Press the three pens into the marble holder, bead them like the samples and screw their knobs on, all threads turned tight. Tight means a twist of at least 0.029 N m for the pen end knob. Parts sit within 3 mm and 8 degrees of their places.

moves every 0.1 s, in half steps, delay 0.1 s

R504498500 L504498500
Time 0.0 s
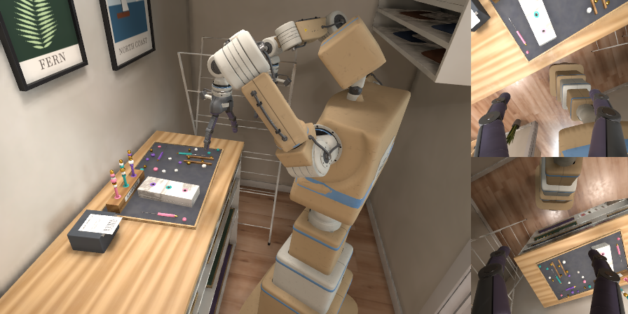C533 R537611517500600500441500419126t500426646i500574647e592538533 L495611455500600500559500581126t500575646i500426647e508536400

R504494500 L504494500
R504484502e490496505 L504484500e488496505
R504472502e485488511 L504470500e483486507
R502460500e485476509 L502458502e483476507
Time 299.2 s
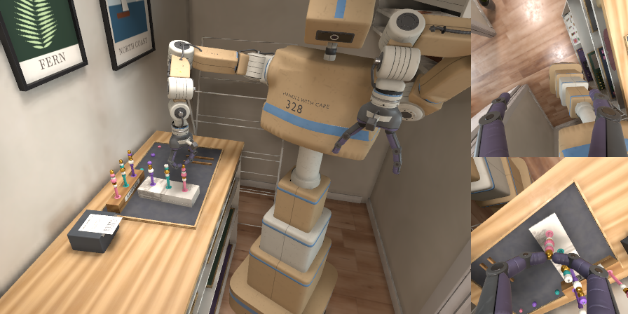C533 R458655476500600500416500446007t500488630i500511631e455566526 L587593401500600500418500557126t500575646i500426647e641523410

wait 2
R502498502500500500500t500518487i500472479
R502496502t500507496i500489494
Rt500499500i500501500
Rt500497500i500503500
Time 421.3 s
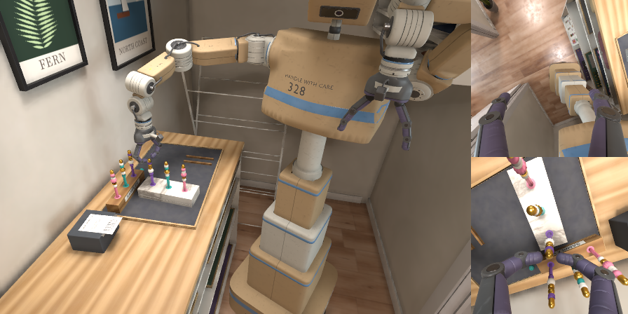C533 R424655484500600500461500408019t500482630i500518631e455562523 L587576402500600500418500557126t500575646i500426647e642506410

R504496500500394500500
R504496502500392500500
R504496502500392500500
R504496502500390500500e501498490
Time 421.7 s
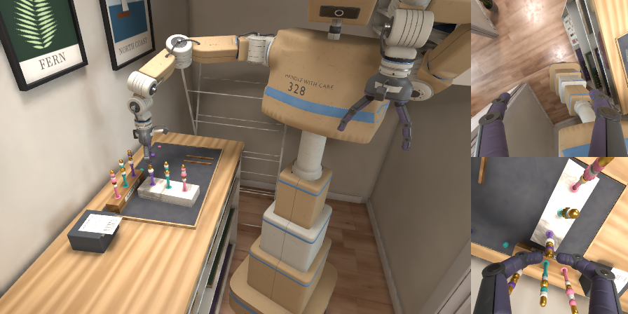C533 R424655484500600500540500408019t500482630i500518631e455560522 L587576402500600500418500557126t500575646i500426647e642506410

R504496502500392500500
R504496502500392500500e501504492
R504496500498390500500
R504496502498390500500e500506498
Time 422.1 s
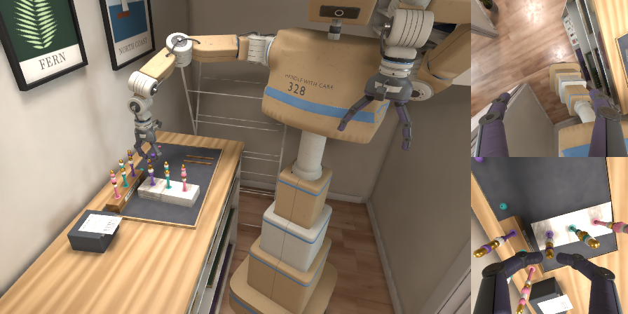C533 R424655484500600500595500468019t500482630i500518631e455559522 L587576402500600500418500557126t500575646i500426647e642506410

R504496502500394502500
R504498502500390502500e503500492
R504494500500392500500e501504490
R504496502500392500500
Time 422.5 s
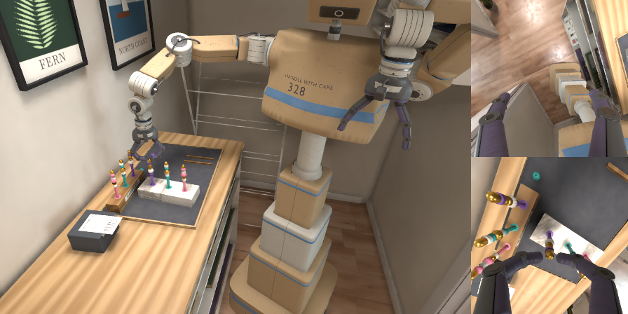C533 R424655484500600500588500548019t500482630i500518631e455559522 L587576402500600500418500557126t500575646i500426647e641506410

R504496502500392500500e501504492
R504496500500394500500
R504498502500390500500e501506492
R504496502498392500500
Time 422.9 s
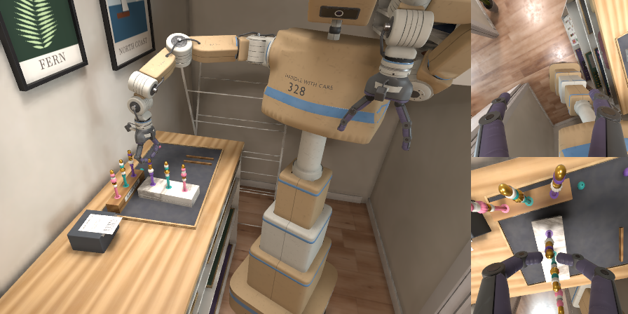C533 R424655484500600500525500597019t500482630i500518631e455559522 L587576402500600500418500557126t500575646i500426647e641507411

R504496504498392500500e500502498
R502494502500390502500
R504498502500394502500
R504498500500400500500
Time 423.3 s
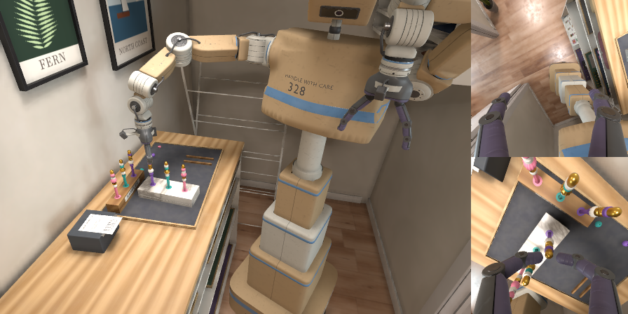C533 R424655484500600500445500584019t500482630i500518631e455558522 L587576402500600500418500557126t500575646i500426647e641506410

R504496500500438500500
R504496502500476500500
hold
hold
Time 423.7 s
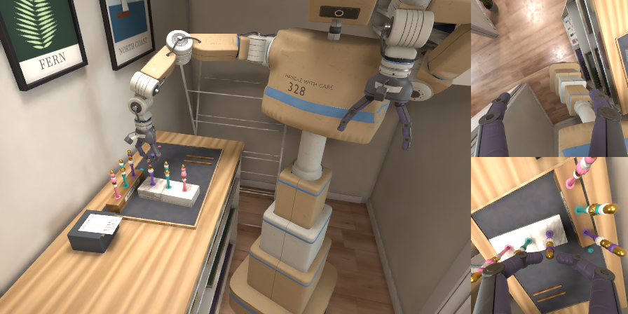C533 R424655484500600500418500557019t500482630i500518631e455557522 L587576402500600500418500557126t500575646i500426647e642506410

Rt500505500i500494500
hold
Ri500494500
Rt500503500i500494499
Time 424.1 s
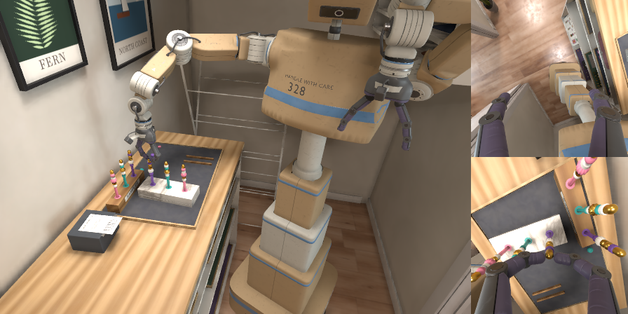C533 R424655484500600500418500557009t500487630i500512631e455557522 L587576402500600500418500557126t500575646i500426647e642506410

Rt500503500i500494499
Rt500499499i500499499
R504496502t500507494i500486490
Rt500516488i500474480
Rt500522482i500468470
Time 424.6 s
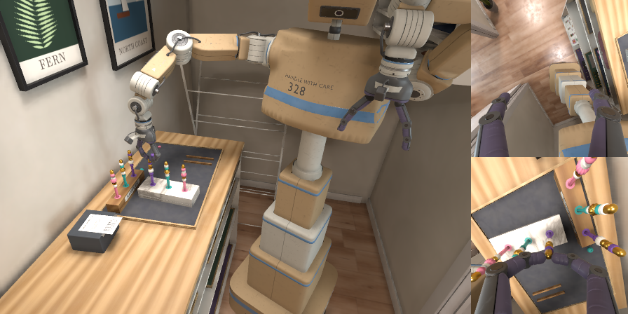C533 R424655484500600500418500557007t500487630i500510631e455557522 L587576402500600500418500557126t500575646i500426647e642506410

Ri500468471
Rt500523482i500467470
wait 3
R502502502
R502508502
R504514502
R504522502
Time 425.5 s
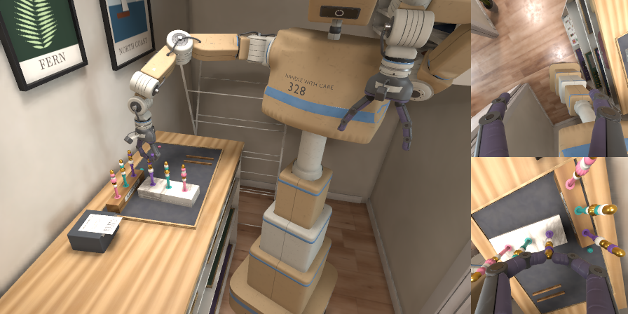C533 R424655484500600500418500557007t500487630i500511631e455557521 L588576402500600500418500557126t500575646i500426647e641506410

R504526502
R504526504
R502522506
R502510506
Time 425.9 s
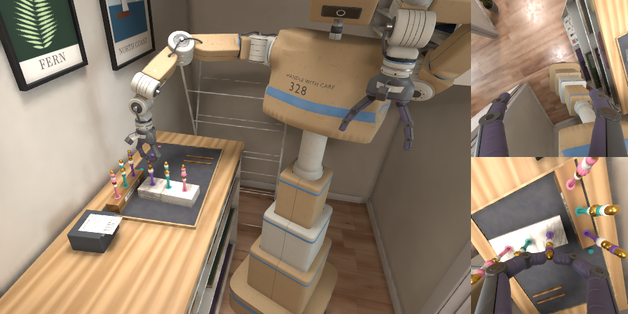C533 R424656484499600500418500557008t500488628i500512629e455558520 L588576401500600500418500557126t500575646i500426647e641507410

R502500506
R502498504
hold
hold
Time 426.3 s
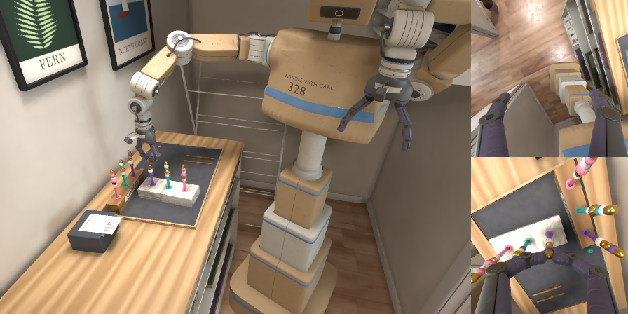C533 R424655484500600500418500557007t500488629i500511630e455557521 L587576401500600500418500557126t500575646i500426647e641507410

hold
R504500502500544500500
R504500502500590500500
R504500502500606500500
